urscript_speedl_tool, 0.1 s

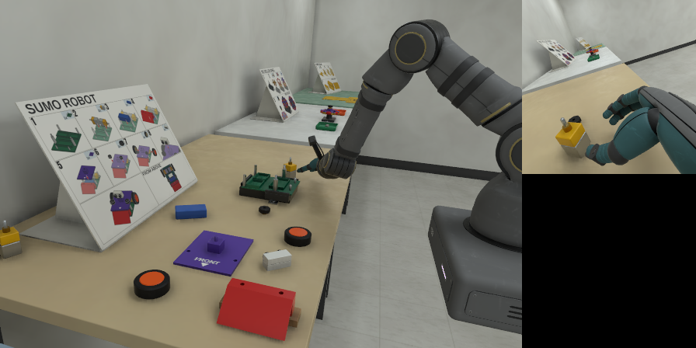R 151 333 1061, -63 47 61, 70 0 72, 41, tips 13 12 105, 18 66 105, 3 66 105. Base. Camera 378, 2 32 95, 100 -5 0

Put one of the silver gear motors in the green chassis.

speedl(in_tool([0.001, -0.013, 0.111, 0.00, 0.00, 0.00]), a=5)
rq_move(125)
set_thumb([0.000, 0.000, 0.000])
set_index([0.000, 0.000, 0.000])
set_middle([0.000, 0.000, 0.000])
set_base([0.000, 0.000, 0.00])
